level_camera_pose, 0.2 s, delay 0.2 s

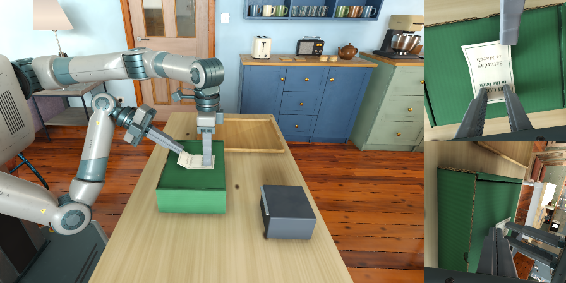R -104 389 630, 85 51 -15, 51 -86 -1, 0. L -11 399 594, 0 100 0, 3 0 100, 30. Base. Camera 497, 0 50 87, 100 -1 0
R474597408585551485551414499000 L497600398500600500503500600030 B500500500

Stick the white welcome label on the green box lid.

R473597407585551485551414499000 L490597398500600500503500600030
